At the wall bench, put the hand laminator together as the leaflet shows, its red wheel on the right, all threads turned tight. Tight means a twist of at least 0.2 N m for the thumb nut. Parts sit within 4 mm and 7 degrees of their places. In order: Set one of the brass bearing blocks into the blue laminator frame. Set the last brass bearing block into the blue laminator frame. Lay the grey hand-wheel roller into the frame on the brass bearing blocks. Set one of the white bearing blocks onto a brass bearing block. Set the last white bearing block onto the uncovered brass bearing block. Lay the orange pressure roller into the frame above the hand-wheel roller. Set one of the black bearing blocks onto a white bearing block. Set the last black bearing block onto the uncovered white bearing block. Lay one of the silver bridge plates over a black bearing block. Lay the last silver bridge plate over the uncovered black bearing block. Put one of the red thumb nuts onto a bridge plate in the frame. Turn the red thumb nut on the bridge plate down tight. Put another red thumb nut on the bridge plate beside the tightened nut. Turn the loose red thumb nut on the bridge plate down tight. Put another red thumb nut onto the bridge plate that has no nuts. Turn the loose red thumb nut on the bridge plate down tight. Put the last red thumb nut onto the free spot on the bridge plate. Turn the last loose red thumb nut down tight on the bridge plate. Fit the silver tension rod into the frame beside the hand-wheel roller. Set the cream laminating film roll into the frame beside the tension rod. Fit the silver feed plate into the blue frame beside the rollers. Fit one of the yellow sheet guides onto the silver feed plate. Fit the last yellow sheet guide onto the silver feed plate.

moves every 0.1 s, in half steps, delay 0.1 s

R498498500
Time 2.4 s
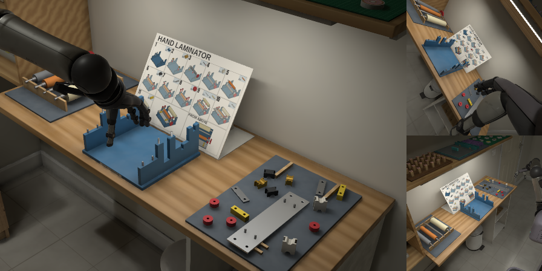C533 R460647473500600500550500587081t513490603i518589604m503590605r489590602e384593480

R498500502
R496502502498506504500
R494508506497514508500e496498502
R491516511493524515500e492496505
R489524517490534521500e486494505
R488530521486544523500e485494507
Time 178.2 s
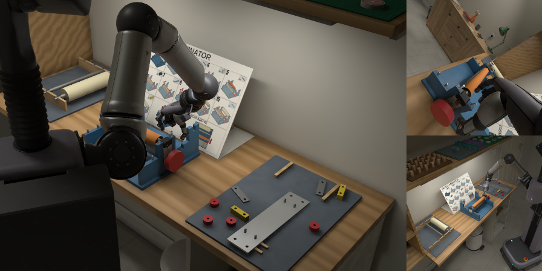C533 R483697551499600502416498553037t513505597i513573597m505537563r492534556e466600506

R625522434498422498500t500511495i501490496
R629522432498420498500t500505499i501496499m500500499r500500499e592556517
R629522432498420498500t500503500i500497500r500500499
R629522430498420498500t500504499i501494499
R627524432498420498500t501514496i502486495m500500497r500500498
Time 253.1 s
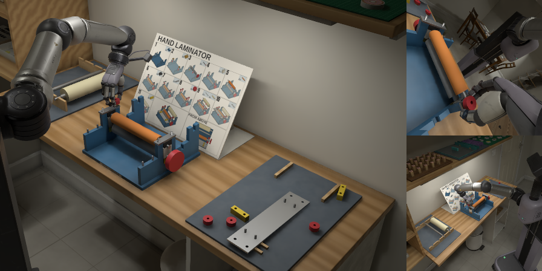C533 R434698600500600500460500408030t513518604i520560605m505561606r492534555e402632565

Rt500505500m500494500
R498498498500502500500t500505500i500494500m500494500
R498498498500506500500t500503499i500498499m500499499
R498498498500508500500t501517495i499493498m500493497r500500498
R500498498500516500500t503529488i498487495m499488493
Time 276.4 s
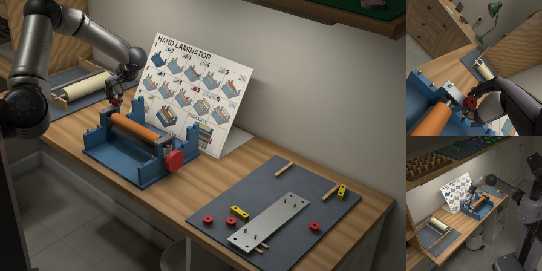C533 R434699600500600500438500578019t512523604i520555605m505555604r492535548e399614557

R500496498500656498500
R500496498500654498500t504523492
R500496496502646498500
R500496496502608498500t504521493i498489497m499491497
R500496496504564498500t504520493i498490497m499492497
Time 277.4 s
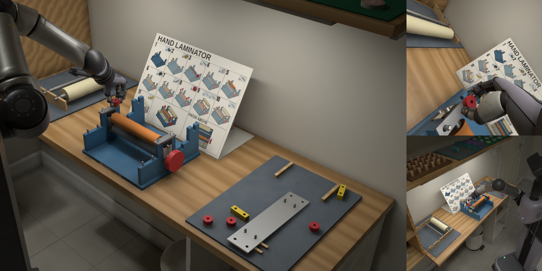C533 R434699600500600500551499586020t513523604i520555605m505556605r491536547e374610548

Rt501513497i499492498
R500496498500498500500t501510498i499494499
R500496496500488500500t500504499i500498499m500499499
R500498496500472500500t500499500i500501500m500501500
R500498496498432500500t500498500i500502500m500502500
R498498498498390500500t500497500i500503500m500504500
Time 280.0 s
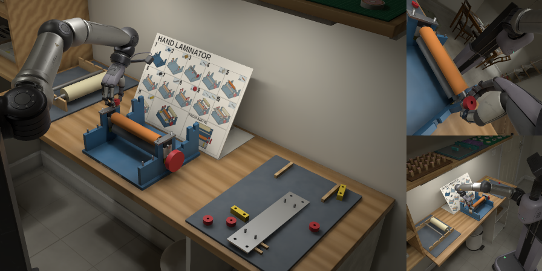C533 R434699600500600500451500413029t513518605i520560606m505560605r492534555e403632565

Rt500505500i500493499m500496500
R498498498500504500500t499500500i500497499m500495500
R498498498500506500500t501514496i499492498m500494498r500500499
R498498498500508500500t503529488i497485495m499487494r500500497
R500498498500516500500t505540479i496479491m499482490
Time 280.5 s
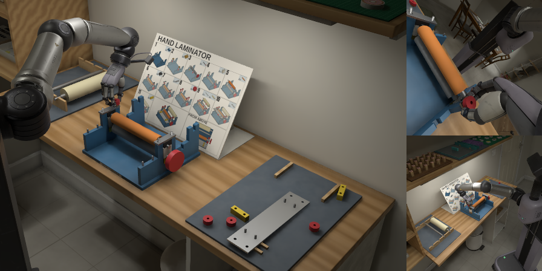C533 R434699600500600500449500414020t513522604i520554605m505555605r492534555e403632565

R498498498500526500500t505538480m499483491
R498496498500546500500i498478490m500482491r500500498
R496496498502568500500i501477490m501483492r500500498
R498496498502594500500t503537480i502476490r500500498
R498496498502616500500
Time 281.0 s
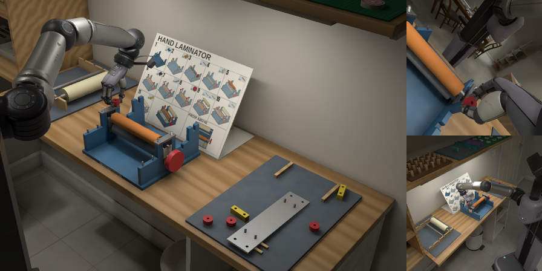C533 R434699600500600500428500431018t516524604i514555605m505554604r492534551e405631565

R498496500500630500500t500537480r500500498
R500496500500630500500e504446478
R500496500500598500500
Rt500536481i502477491r500501498
R500496500500524500500
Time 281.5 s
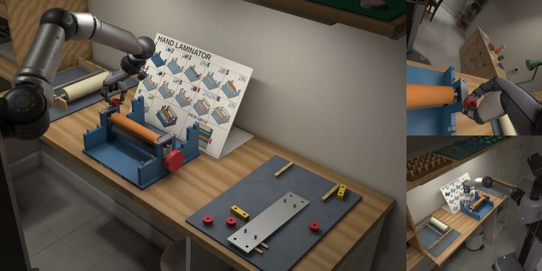C533 R434699600500600500400500500019t514524604i515555605m506555605r492534549e407623561

Rt501535482i502478491m499483492
Rt501534483r500501499
Rt501533484i501480492m499484492
R498498498500504500500t501531486i497484494m498484493
R498496498502524500500t504529488i496488496m498485493r500501500
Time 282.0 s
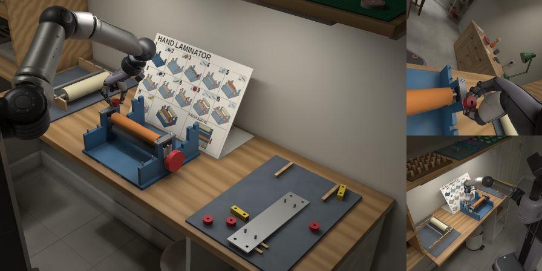C533 R434699600500600500400500507017t509524604i523552605m507556605r492536547e407622561

R498496500502550500500t506526489i496490496
R498496502502582498500t507525490i497489496m499486494
R498496502500606498500t507524491
R498496500500610498500t507526490i497488496
R500496500500602500500t507527489i496487496m500485494
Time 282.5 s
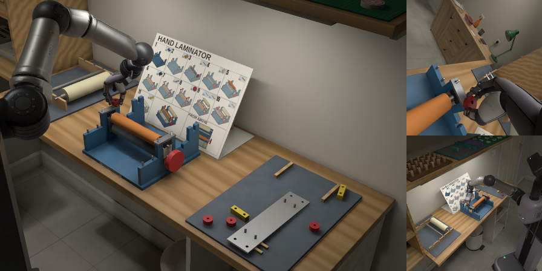C533 R434699600500600500413500548018t508524604i522553605m504556605r492536547e404618559

R500496500500584500500t508528488i496486495
R502496500500566500500
R502496500500544498500
hold
Rt511527489m499485493
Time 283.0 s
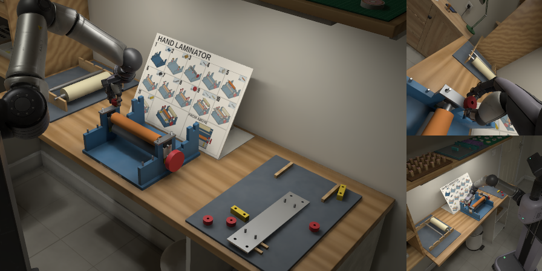C533 R433699600499600500446500584018t507524603i521553605m505556605r492536547e396613556

hold
hold
R502496500502508498500
R502496500502516498500t512528488
R502496500502530498500
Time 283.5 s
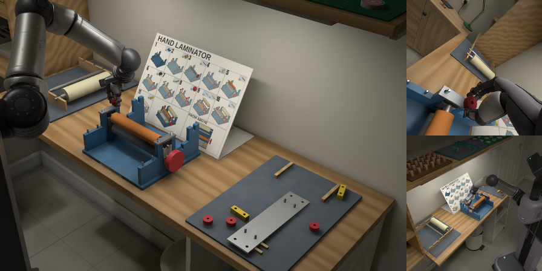C533 R433699600499600500449500586018t508524604i521553605m504556605r492536547e395612555

R502496500500538498500
R502496500500532498500t512529487i497485494
hold
hold
hold
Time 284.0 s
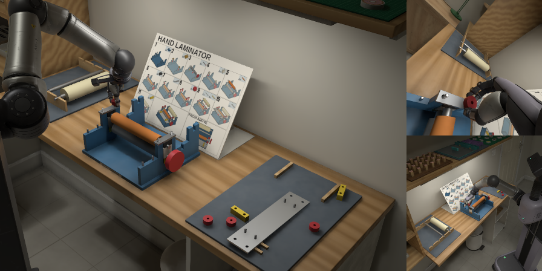C533 R433699600500600500465500594018t509524604i522553605m504556605r492536547e391611554

Rt513529487i496485494m501485493
hold
Rt511522492i496488496m501489496
Rt503508498i498496499m499496499
Rt499499500i500501500m499500500
Rt500498500i500502500m499502500
Rt501497500i500503500m499503500
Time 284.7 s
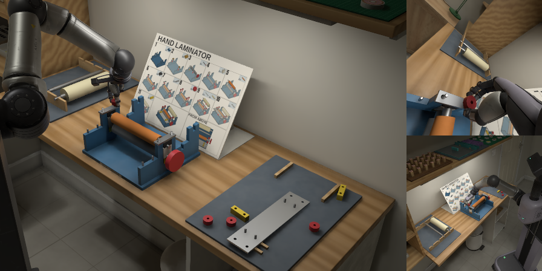C533 R434699600500600500466500594021t508523604i523554606m504557605r492536547e391611554

R500498498t501496500i500504500m499504500
Rt502494500i499507499m500505500r500499504
R498500496500500500500t503496500i497506499m501502500
Ri498503500r500499504
Rm501500500r500499504
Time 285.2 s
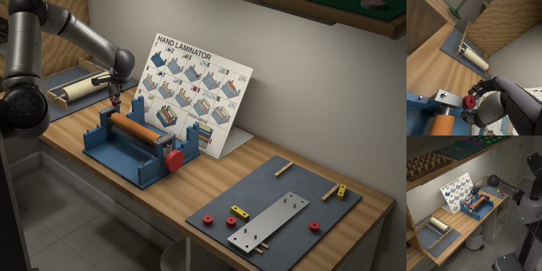C533 R434699600500600500467500594033t511517604i521562605m504562605r492535550e391611554

R498498498i499499500m501500500r500499504
Rt501500501r500499504
R498496500
hold
hold
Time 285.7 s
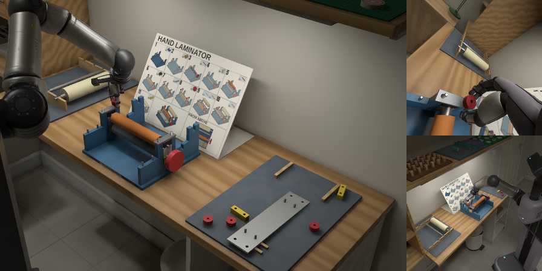C533 R434699600500600500467500594032t512517605i520561605m505562605r492534555e391611554

hold
R498476498
R500452494500502500500
R511422481500508500500
R525406460500516500500
R549426428500530500500
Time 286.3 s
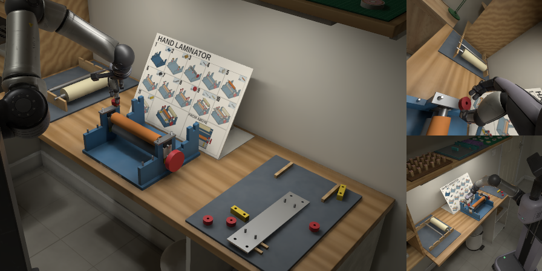C533 R434694600500600500468500595032t512517605i520561605m505562605r492534556e390608552

R567458401500542500500
R581492381500550500500
R587510375500554500500
R588520371500556500500
R588522371500556498500
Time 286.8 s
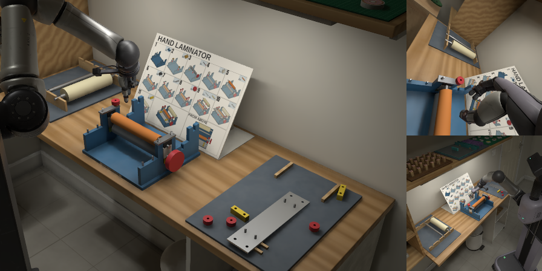C533 R447685582500600500493499600032t512517605i520561605m505562605r492534556e391601545

R588522369498556498500
R588522369498556498500
R588522371498556500500
R588524371500556500500
R588524371500556500500
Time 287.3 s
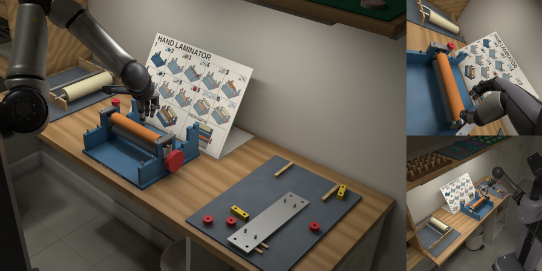C533 R464690557500600500530500595032t512517605i520561605m505562605r492534556e403600545

R588522371500556498500
R588522371498556498500
R588522371498558498500
R588522371498556500500
R588522371500556500500
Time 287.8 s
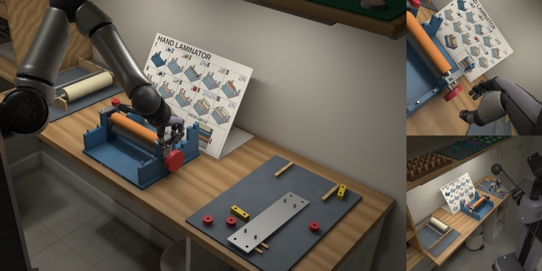C533 R482695532500600500563500577032t512517605i520561605m505562605r492534556e422603543

R588522371500556500500
R586524373500556498500
R581532379498554498500
R574542392498548498500
R556558417498536498500
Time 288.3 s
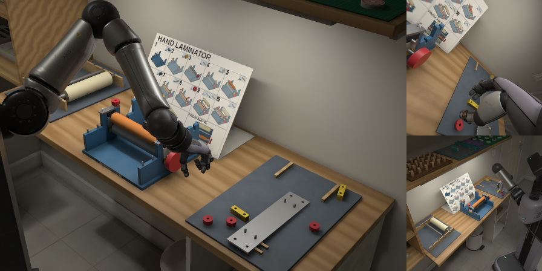C533 R499700507500600501587500549032t512517605i520561605m505562605r492534556e441611537

R538568445500524498500
R520572470500514500500
R507564485
R500544496
hold
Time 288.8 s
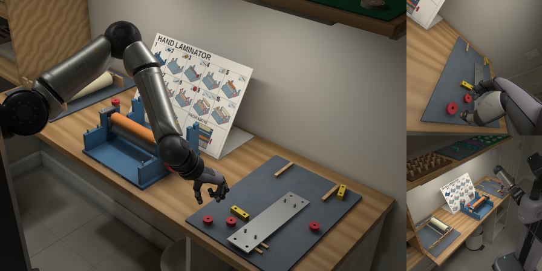C533 R507712496499600500595500533032t512517605i520561605m505562605r492534556e453621532

hold
R498502500
R498500500
hold
hold
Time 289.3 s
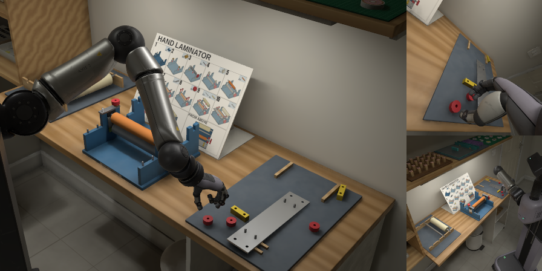C533 R507715496500600500595500532032t512517605i520561605m505562605r492534556e455623531

hold
hold
R498498502
hold
hold
R498498502
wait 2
R496514502500500498500t500497500i500503500m500503500
R496532502
R496548502
R496554502
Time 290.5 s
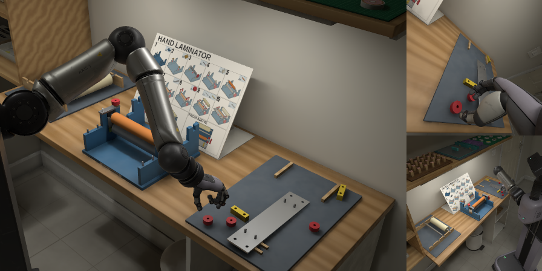C533 R507717496500600500595500532036t512515605i520563605m505564605r492534556e455623531

R496552502
R496546502
R496532500
R498518500
hold
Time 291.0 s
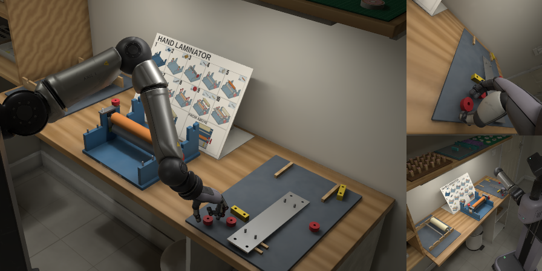C533 R507727496500600500595500532038t512514605i520564605m505564605r492534556e459629529

hold
hold
hold
Rt500507500i500492500m500495500
Ri500490500
Ri500496500m500495500
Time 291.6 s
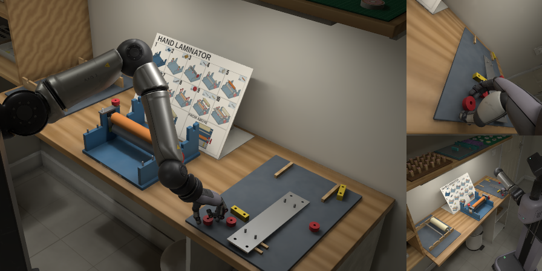C533 R507728496500600500595500532032t512517605i520561605m505562605r492534556e459630529

Rt500506500i500496500m500495500
Rt500502500i501500500m500497500
Rt501515495i499492498m500493497r500500499
Rt503529488i498485495m500488494r500500497
Rt504532485i497483494m499486493
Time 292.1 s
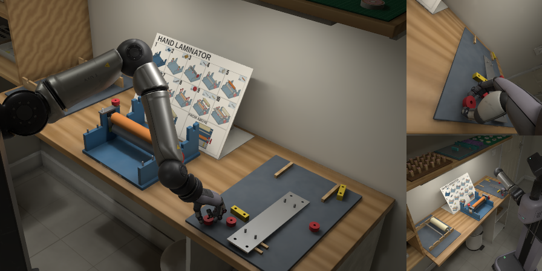C533 R507728496500600500595500532020t513524604i520556605m505557605r492534555e459630529

Rt503527488i498484495m499487495
Rt503526489r500500498
Rt503524490i498485495r500500498
Rt502521492i498487496m501489496r500500498
Rt502517494i498489497m501492497r500500498
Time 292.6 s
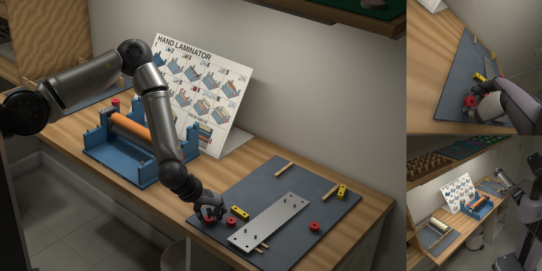C533 R507728496500600500595500532018t513525604i520556605m504557604r492534551e459630529

Rt501513496i498491498m501494498r500500498
Rt501511497i498492498m500495499r500500498
R498486500t501509498i499494498m500496499r500501498
R498464500t501509498e488474503
R491434509498492500500
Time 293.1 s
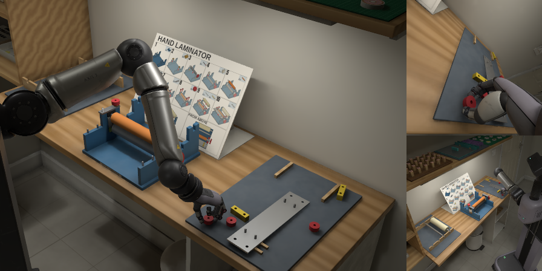C533 R507727496500600500595500532020t512523604i520555605m505557605r492535548e459630529

R478402524498480500500t501512496i499493498m500495498r500501499
R459392543500460500500t502514496m500494498
R439406565500440500500t502515496i498492498
R424430582500426500500t502517495i498491498m500493498
R417448593500418500500i498490497
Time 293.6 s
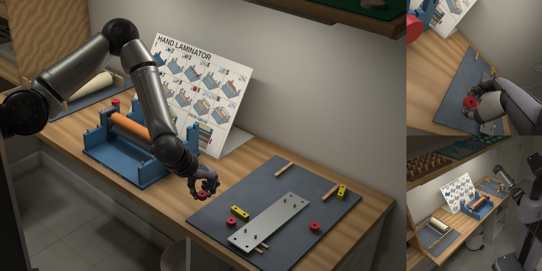C533 R501710503501600500586500552020t513524604i520555605m505557605r492536547e451619533

R415458597500412500500e446458522
R413462597500410502500t502515495e443460518
R413464597500410502500t502514496i499491498
R413464597500410502500i499492498m499494498
R411464597500412502500t502514496
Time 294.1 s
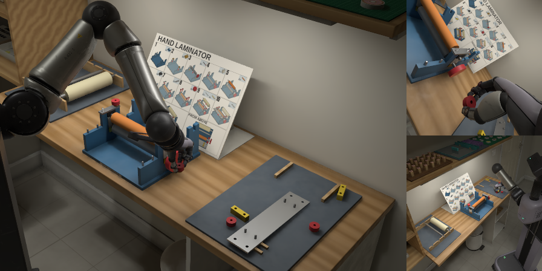C533 R485702522501600500544500590020t513524604i520555605m506556605r492536547e440610538

R411464597500410500500t501513496m500495498
R413464597500412500500t501512497
R413464597500410500500i498493498
R413464597500412502500t501511497
R413464595500412502500m500496499e433480513
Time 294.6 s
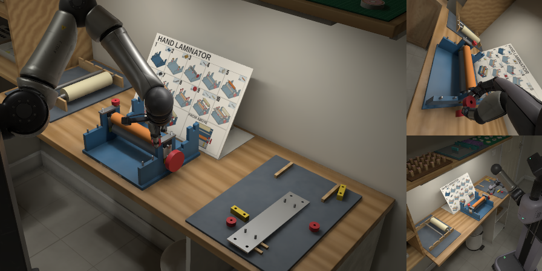C533 R469695541501600500485500599020t513523604i520555605m505556605r492536547e426605543

R413464595500412502500
R413464595500412502500
R413464595500412502500
R413464595500412502500
R413464595500412500500
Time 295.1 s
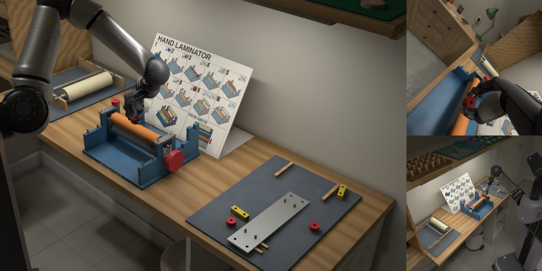C533 R453689559500600500432500574020t513523604i520555605m505557605r492536547e412602546

R415464595500412500500
R413464595500412500500
R413464595500412502500
R415474593500416502500
R419490589502420502500
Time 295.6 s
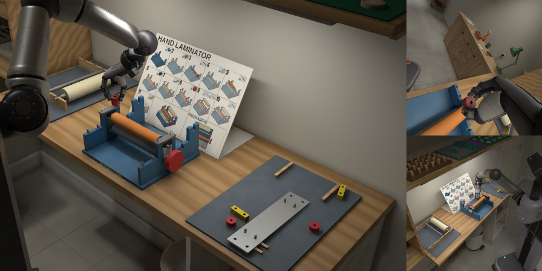C533 R436682578500600499403500523020t513523604i520555605m505557605r492536547e402603549

R431516574502432500500
R450544554502450500500
R470564530500470500500
R487570513
R494556502
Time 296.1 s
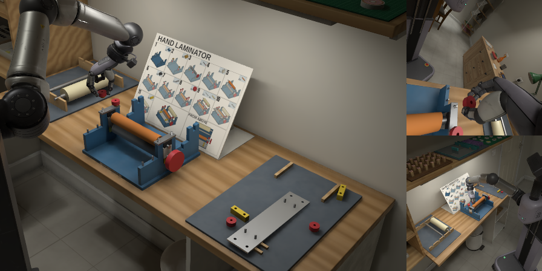C533 R426688591500600500401500485020t513523604i520555605m505557605r492536547e398610554

R498534498
hold
R498504498
hold
hold
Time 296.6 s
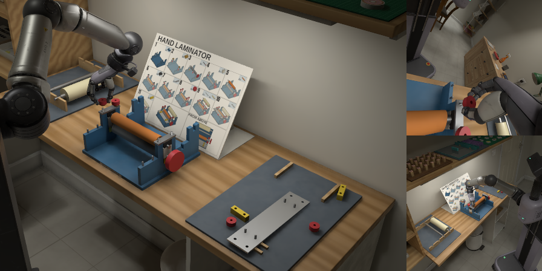C533 R426694591500600500401500484020t513523604i520555605m505557605r492536547e399614557

hold
hold
hold
hold
R500498496
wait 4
R496498496
R496496494502498500500
R495496492
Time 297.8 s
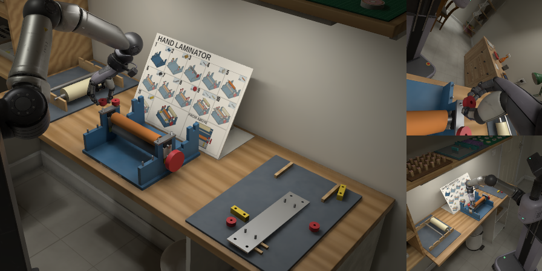C533 R426694591500600500401500484020t513523604i520555605m505557605r492536547e399614557

hold
R498498496
hold
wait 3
R498504500
R498508500498502500500
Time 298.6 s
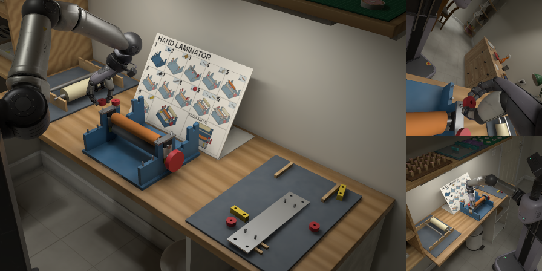C533 R425694590500600500401500483020t513523604i520555605m505557605r492536547e398614557

R498512500
R498512500
R498510498
R498510498
R498510498
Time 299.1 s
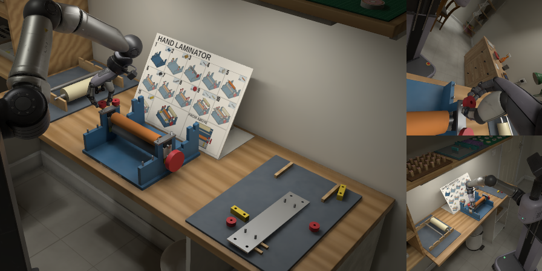C533 R425696591500600500401500484020t513523604i520555605m505557605r492536547e399615557

R500510498
R500510498
R498508498
hold
R498502498
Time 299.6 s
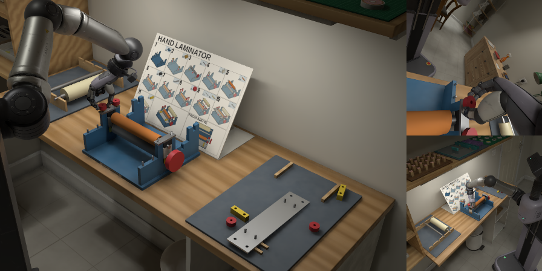C533 R425698590500600500401500484020t513523604i520555605m505556605r492536547e399616558

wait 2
R498500500502514500500t502517495i499490497m499493498e508492495
R496500500502530500500t502519494i499489496m499493497
R496500500502554500500t502520493i499488496m500492497
R496500500500576500500t502520494
R498500502500598500500
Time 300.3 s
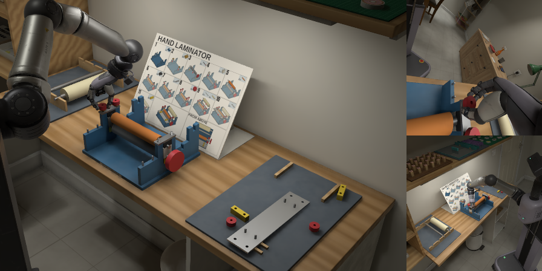C533 R425698590500600500400500501019t512523604i521554605m505555604r492536547e399614557

R498500500500614500500
R498500500500624500500t503520494m499493498
R498500500500628500500t503518494i497491497m499494498
R498500500500630500500t503517495m500495499
R498500500500630500500
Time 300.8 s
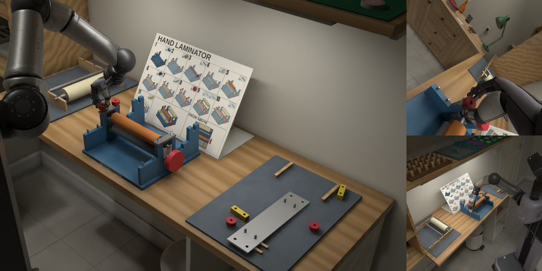C533 R425698591500600500428500570019t512523605i520554605m505555605r492536547e394608552

R500500500500632498500t502516496
R500500500500632498500i499491498e412488457
R500500500500630498500i499492498e436476447
R500500500502630500500e457468443
R500500498502630500500t502514496i499493498m500497499
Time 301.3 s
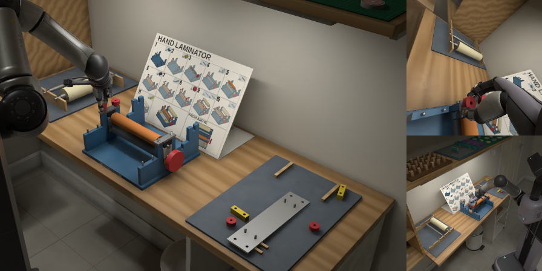C533 R425698591500600500508500600020t512522605i520554605m505555605r492536547e379604545

R500500498500624500500t502513496i499494498m500498499
R500500498500592500500t502512497i499495498
Rt502511497
R500498498t503514496i498492498m500495499
Rt503519494i498490497m499493498
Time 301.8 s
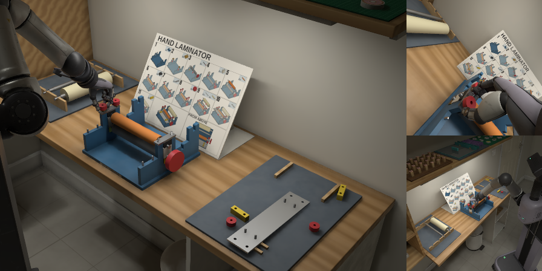C533 R425698591500600500567500575020t512523604i520554605m505556605r492536547e376599537

Rt503521494i498489497
Rt503520494
Rt502515496i499492498m500495498
R500500498500488500500t501505499i500497499m500498499
R500500498500472500500t500499500i500501500m500501500
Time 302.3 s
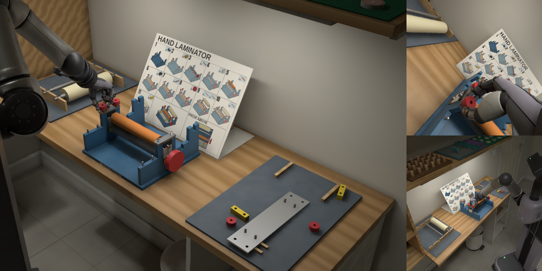C533 R425698591500600500567500574020t513523605i520555605m505556605r492536547e376599537

R500500498498434500500t500498500i500502500m500502500
R500500500498400500500t499497500i499503500m500504500e542500525
R500500500500372500500t499497500i500503500
R500500500502360500500
R500498498502354502500
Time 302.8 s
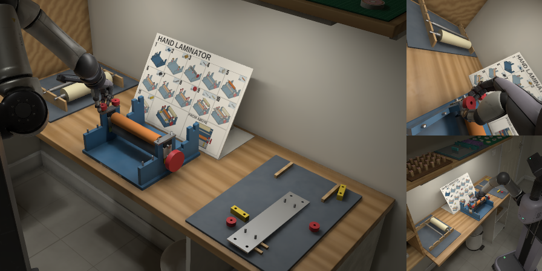C533 R425698591500600499520501598027t513519605i520558605m505560605r492536547e380599540

R498498496500352502500
R498498496500352500500
R498500496500352500500
R500500496500354500500
R500500496498354500500t500500499
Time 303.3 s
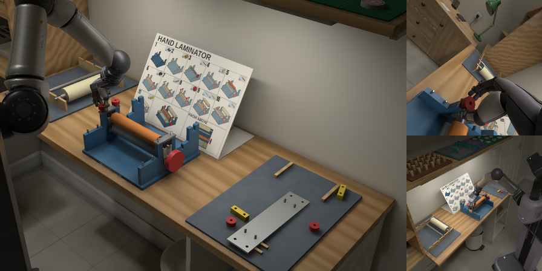C533 R425698591500600501429500570029t513518605i520559605m505560605r492536547e399602547

R500500496498354500500
R500498496498354500500
R500498496498354500500i500501500r500499504
R500498496498354500500m501500500r500498505
R500498496498354500500r500498506
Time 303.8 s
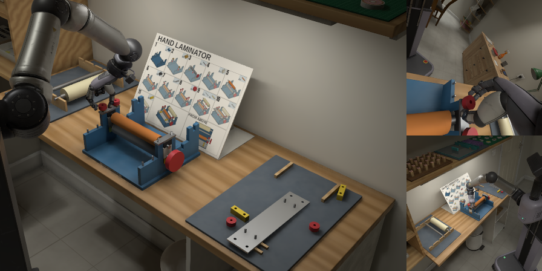C533 R425698591500600500402501480029t513518604i520560605m505560605r492535549e405611555

R498498498498360500500t500500501r500499504
R498498498498396502500r500500503
hold
hold
Rr500500501
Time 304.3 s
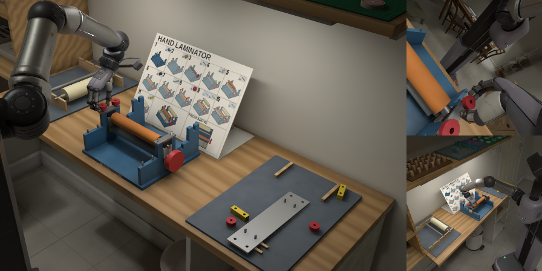C533 R425698591500600500441499419030t513518605i520560605m506560605r492534555e401618559

hold
hold
Rt500506500i500495500m500496500
R498498498502502500500m500495500
R500498498502504500500i500495500m500495500
R500498498502508500500t500507498i499497499m500498499
